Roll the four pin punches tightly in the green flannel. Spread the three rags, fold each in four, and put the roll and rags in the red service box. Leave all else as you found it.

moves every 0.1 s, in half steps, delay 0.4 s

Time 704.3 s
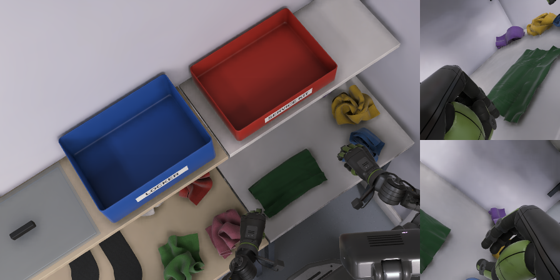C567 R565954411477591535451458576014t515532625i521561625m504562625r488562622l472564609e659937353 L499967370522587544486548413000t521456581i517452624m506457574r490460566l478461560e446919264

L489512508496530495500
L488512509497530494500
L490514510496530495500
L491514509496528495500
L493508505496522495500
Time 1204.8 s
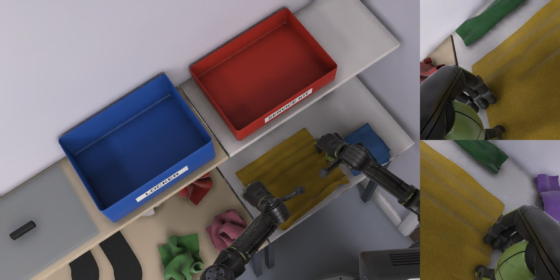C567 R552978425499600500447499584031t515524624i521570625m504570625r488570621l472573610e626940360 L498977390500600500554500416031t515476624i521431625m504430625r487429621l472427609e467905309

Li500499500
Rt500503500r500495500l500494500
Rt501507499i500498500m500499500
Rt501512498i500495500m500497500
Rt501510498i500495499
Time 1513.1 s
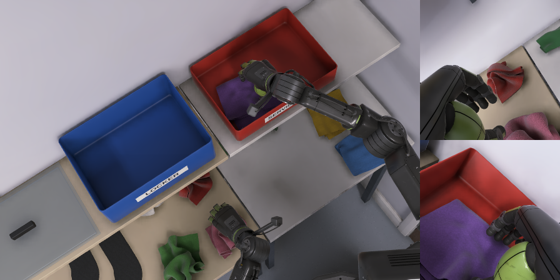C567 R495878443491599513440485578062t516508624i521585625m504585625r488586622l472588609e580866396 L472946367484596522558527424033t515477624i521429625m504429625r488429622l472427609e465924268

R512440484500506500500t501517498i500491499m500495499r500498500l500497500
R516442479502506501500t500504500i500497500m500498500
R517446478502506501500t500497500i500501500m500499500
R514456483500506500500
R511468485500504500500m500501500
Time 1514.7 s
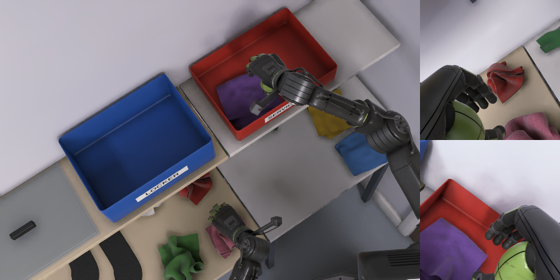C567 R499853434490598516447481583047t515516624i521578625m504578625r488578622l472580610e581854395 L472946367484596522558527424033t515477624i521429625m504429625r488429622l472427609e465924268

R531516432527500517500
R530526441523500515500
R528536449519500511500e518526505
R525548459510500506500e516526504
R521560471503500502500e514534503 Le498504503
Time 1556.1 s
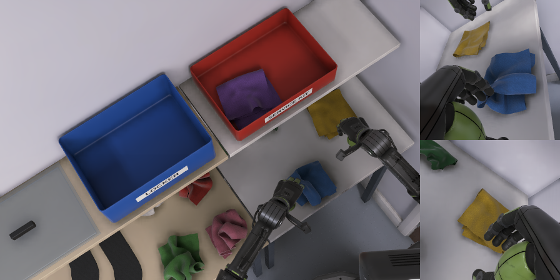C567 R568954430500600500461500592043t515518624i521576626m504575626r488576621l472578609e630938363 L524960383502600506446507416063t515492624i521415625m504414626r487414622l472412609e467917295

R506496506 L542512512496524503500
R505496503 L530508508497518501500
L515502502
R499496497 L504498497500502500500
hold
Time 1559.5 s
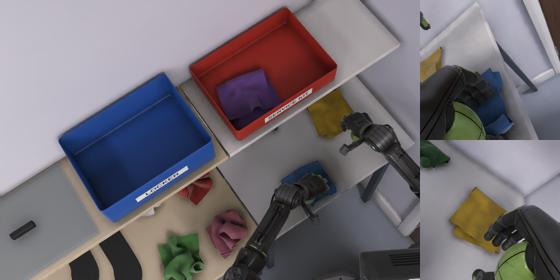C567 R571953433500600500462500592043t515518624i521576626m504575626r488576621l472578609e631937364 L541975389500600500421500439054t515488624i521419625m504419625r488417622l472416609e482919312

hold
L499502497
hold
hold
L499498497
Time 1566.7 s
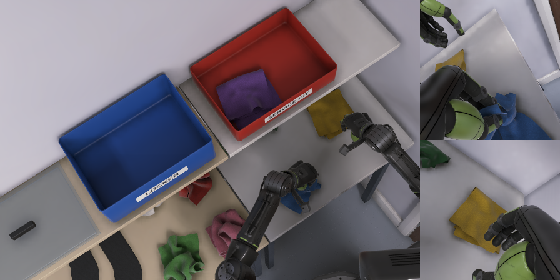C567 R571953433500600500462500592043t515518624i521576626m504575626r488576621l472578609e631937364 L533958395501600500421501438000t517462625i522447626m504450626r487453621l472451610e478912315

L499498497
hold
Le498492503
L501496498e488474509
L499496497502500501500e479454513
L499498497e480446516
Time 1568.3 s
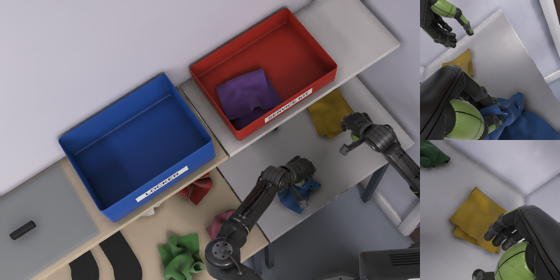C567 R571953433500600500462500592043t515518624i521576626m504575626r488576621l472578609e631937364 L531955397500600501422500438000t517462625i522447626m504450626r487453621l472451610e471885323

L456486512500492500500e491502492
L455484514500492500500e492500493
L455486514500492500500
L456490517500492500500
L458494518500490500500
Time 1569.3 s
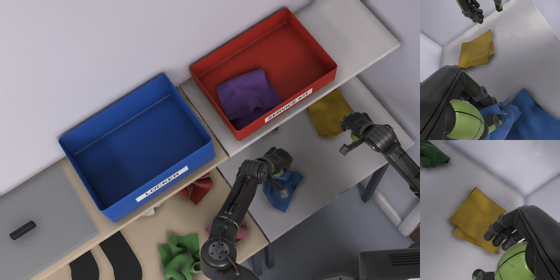C567 R571953433500600500462500592043t515518624i521576626m504575626r488576621l472578609e631937364 L513951405500600500430500429000t517462625i522447626m504450626r487453621l472451610e469880322

L464516523501484498500e516516512
L464518523503486499500e518516512
L467522523503486499500
L472528521503486499500
L474528522503486499500
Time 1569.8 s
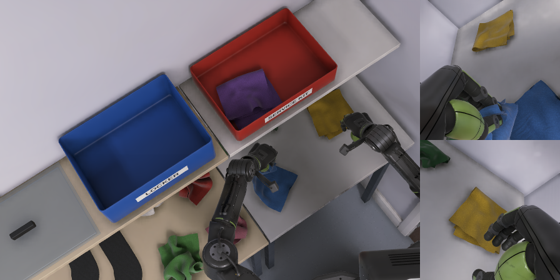C567 R571953433500600500462500592043t515518624i521576626m504575626r488576621l472578609e631937364 L502955411501600502441502419000t516462625i522447626m504450626r487453621l472451610e470884322

L476530523503488499500
L476532523503488499500
L477534521503488499500
L478530520504488500500
L484522512504490500500
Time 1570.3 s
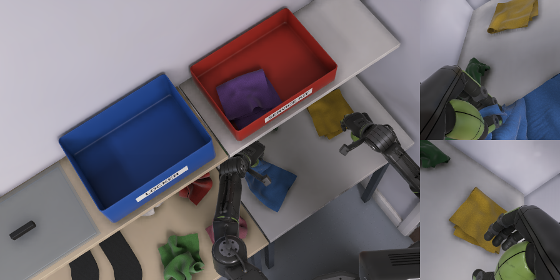C567 R571953433500600500462500592043t515518624i521576626m504575626r488576621l472578609e631937364 L494962419502600504452505412000t516462624i522447626m504449626r487453621l472451610e476890325

L490514501502494501500
L495504497500496500500
L500498496
hold
hold
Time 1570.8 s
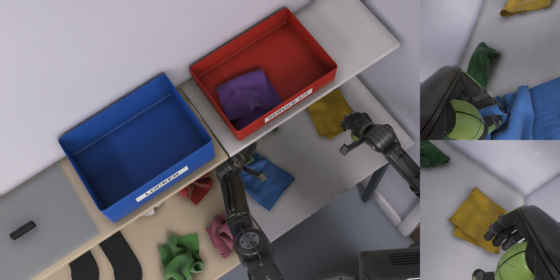C567 R571953433500600500462500592043t515518624i521576626m504575626r488576621l472578609e631937364 L488971425502600507461507408000t516462624i522447626m504449626r487453621l472451610e491898331

hold
R486500488500498500500t500505500i500496500m500496500r500497500l500497500
R472504475498496499500t500506500i500489500m500489500r500490500l500489500
R457508462497494498500t500506500i500494500m500494500r500490500l500490500
R447510452497494498500t500505500i500493500m500494500r500495500l500495500
R442510449497494498500t500504500r500498500l500498500
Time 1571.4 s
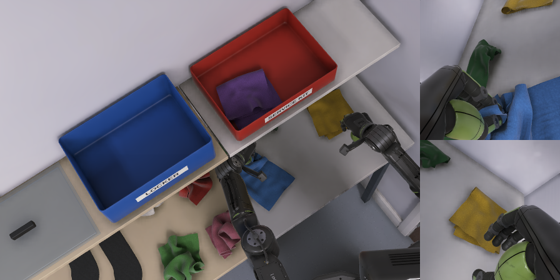C567 R571953433500600500462500592043t515518624i521576626m504575626r488576621l472578609e631937364 L488971425502600507462507408000t516462624i522447626m504449626r487453621l472451610e496898333

R442512449497492498500t500504500m500497500r500499500
R442512449497492498500t500504499i500497499m500498499
R441514451497492498500t500510498i500495499m500497499
R439516454497492498500t500501500i500501500m500500499
R437516458496494500500i500502500m500501500
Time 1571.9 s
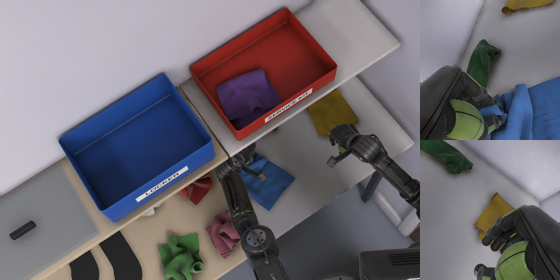C567 R559956423502600497457504590025t515526625i521566626m504566626r488566622l472568609e625939362 L488971425502600507462507408000t516462624i522447626m504449626r487453621l472451610e496898333

R436518462496496500500
R434520466497496498500e458496506
R432520469497496498500e466486524 Le498500499
R433522472497496498500e470480534
R438522472497496498500e472478534 Le497500498
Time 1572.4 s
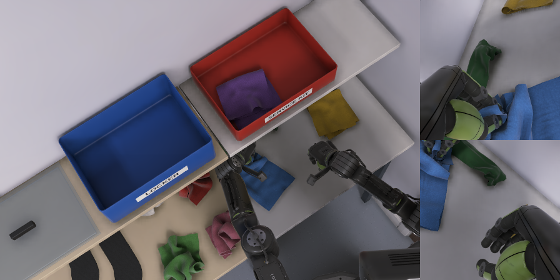C567 R544960411504600494451507587016t515532624i521563625m504564625r488565621l472567609e614942359 L488971425502600507462507408000t516462624i522447626m504449626r487453621l472451610e496898333

R446522474497496498500e473478533
R458522481e477480524
R471524486497500501500e481490510 Le502500501
R484524491
R493522496500498500500
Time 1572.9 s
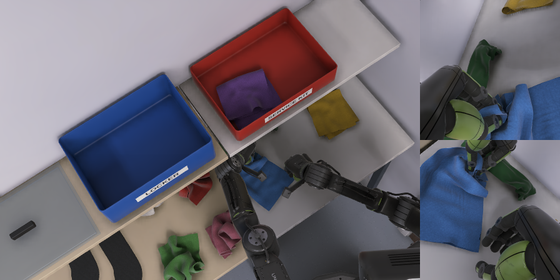C567 R526967402506599490448512585021t515529624i521565625m504565625r488565621l472567609e604938364 L488971425502600507462507408000t516462624i522447626m504449626r487453621l472451610e496898334

R497518498
R498512499
hold
R501500498
hold
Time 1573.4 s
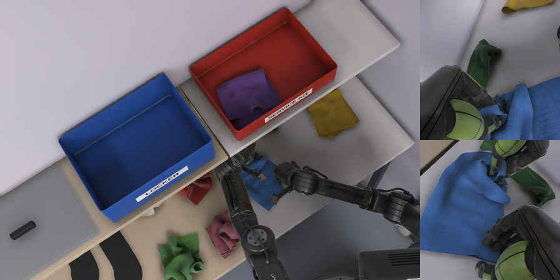C567 R517974399508599488447514584021t515529624i521565625m504565625r488565621l472567609e601936366 L488971425502600507462507408000t516462624i522447626m504449626r487453621l472451610e496898333

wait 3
R501500498
hold
R501500498
R501500498
hold
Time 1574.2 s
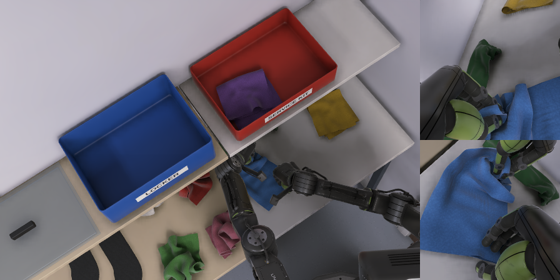C567 R517976399508599488446514583021t515529624i521565625m504565625r488565621l472567609e601936366 L488971425502600507462507408000t516462624i522447626m504449626r487453621l472451610e496898333

R499500497
R500500496
R500500496
R501500498
hold
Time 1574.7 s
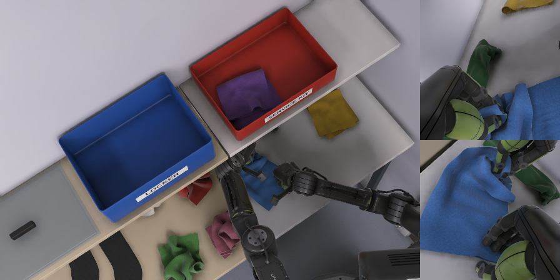C567 R517977399508599488447514583021t515529624i521565625m504565625r488565621l472567609e601937366 L488971425502600507462507408000t516462624i522447626m504449626r487453621l472451610e496898333

hold
hold
R503498495
R509500491
R516500488
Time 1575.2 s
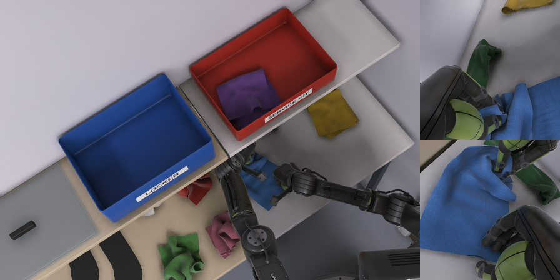C567 R517978398508599488447514583021t515529624i521565625m504565625r488565621l472567609e601937366 L488971425502600507462507408000t516462624i522447626m504449626r487453621l472451610e496898333

R520500484
R524502481500502500500
R525500480
R525498480
R525500480
R525498480i499500501
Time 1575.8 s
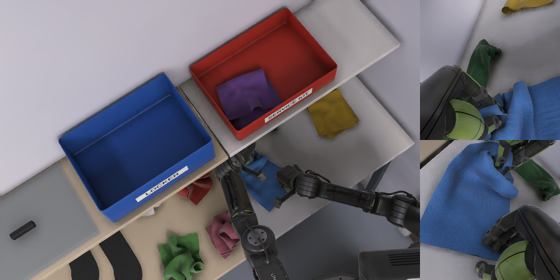C567 R520978396507599488446514583021t515529624i521565625m504565625r488565621l472567609e604938364 L488971425502600507462507408000t516462624i522447626m504449626r487453621l472451610e496898333

R525498480m500500501
R525498480
R525498480
R521498482i500497499
R517500486
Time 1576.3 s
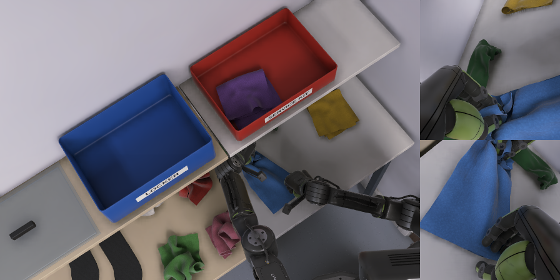C567 R527978391507599488447514584021t515529624i521565625m504565625r488565621l472567609e611940362 L488971425502600507462507408000t516462624i522447626m504449626r487453621l472451610e496898334

R510500490i500496499
R503496495i501500500
hold
Ri500501500
hold
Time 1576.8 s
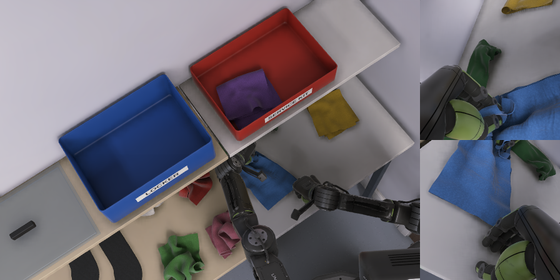C567 R532977387507599488447514584021t515529624i520565626m504565626r488565621l472567609e617941359 L488971425502600507462507408000t516461624i523447626m504449626r487453621l472451610e496898334

R497492498
R490484501
R483478506
R472478514
R462482518
R459488520
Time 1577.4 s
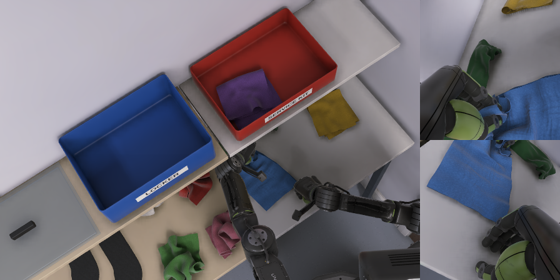C567 R533977387507599488447514584021t515529624i521564625m504565626r488565621l472567609e617941359 L488971425502600507462507408000t516461624i523447626m504449626r487453621l472451610e496898334

R458496522
R460500523
R464504519
R472506517
R481510510
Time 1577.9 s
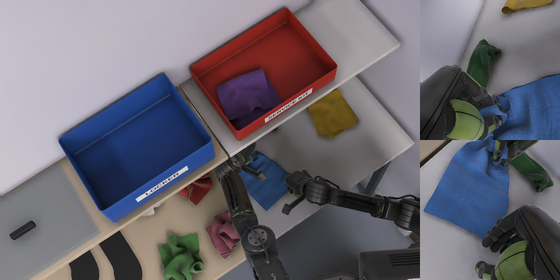C567 R524973391507599488447514584021t515529624i521564625m504565626r488565621l472567609e607939363 L488971425502600507462507408000t516461624i523447626m504449626r487453621l472451610e496898334

R490514506
R495516502
R497512501
R498506499
hold
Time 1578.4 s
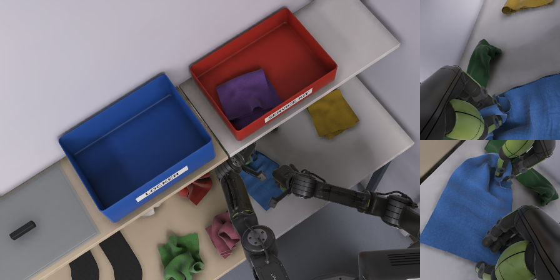C567 R516974396508599488447514584021t515529624i521564625m504565626r488565621l472567609e599937364 L488971425502600507462507408000t516461624i523447626m504449626r487453621l472451610e496898334

hold
Rm500500499
hold
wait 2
R506498494 L504494493500502500500
R510498490 L508490491499506502500
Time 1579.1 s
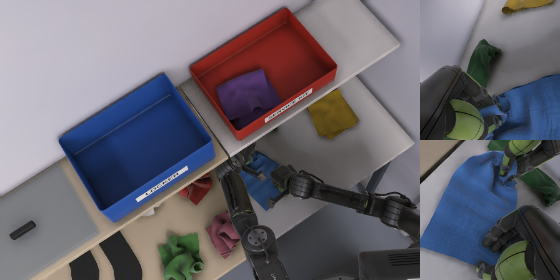C567 R514978397507599488447514584021t515529624i521564625m504565625r488565621l472567609e598937364 L488971425502600507462507408000t516461624i523447626m504449626r487453621l472451610e496898334

R515498485 L514484487499508502500
R520498481 L518482480499508502500
R521498479 L517480478497508501500
R521500479i501501500 L521482479497510501500
R522500480 L522482480497510501500e479496488
R523498479 L521482479497510501500e481496489
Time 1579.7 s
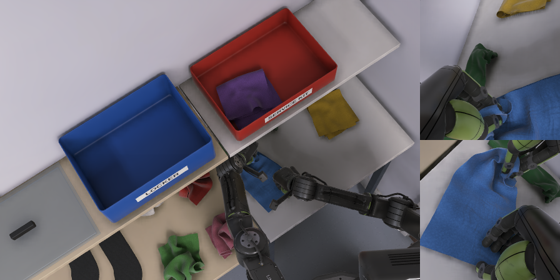C567 R517978395507599488447514584021t515529624i521564625m504565625r488565621l472567609e600938363 L490970424502600506458506409000t516461624i523447626m504450626r487453621l472451610e490897332

R522498480 L520482481498510499500e483490493
R522500480 L520482481499510502500e484488496
R522500480i499499500 L518484480499510502500e486490497
R522500478 L519482483497510501500
R522498480501498498500e521500500 L519482483497510501500
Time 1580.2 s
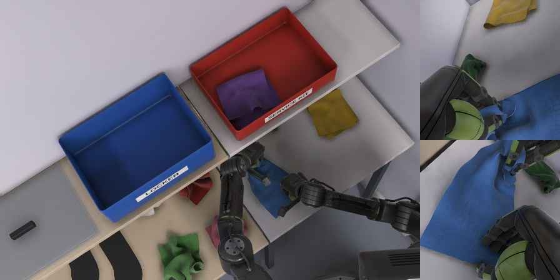C567 R523978389507599488447514584021t515529624i522565625m504565625r488565621l472567609e606940360 L495966419501600503450503414000t516461624i523447626m504450626r487453621l472451610e480894327

R521498482 L519484483497510501500
R518500485 L516488484497508501500
R511500488 L511490488500506500500
R507500492 L504492493500504500500
hold
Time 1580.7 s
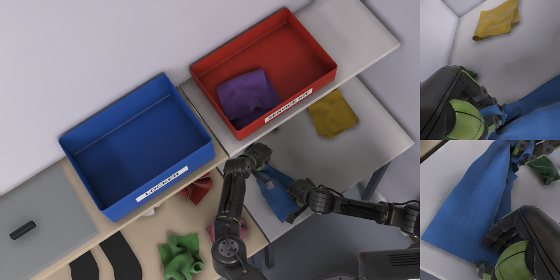C567 R529978385508599489447514583021t515529624i521565625m504565625r488565621l472567609e613942359 L500962414500600501442501419000t516461624i523447626m504450626r487453621l472451610e476890325

hold
hold
L499502497500498500500
L497508498
L491514500500498500500
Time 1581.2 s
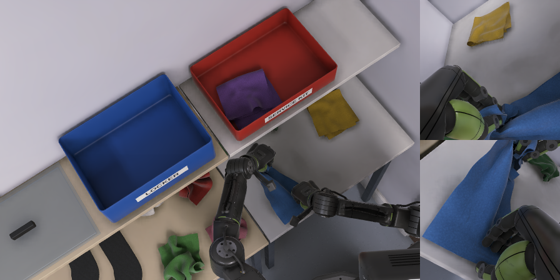C567 R531978383508599489446513583021t515529624i521565625m504565625r488565621l472567609e615942358 L502960413500600500439500421000t516461624i523447626m504450626r487453621l472451610e474888325

L490518501500498500500
Ri501500500 L488520500500496500500
L488518500502496501500
L488518500502496501500
L488520500500496500500
L490522501500496500500
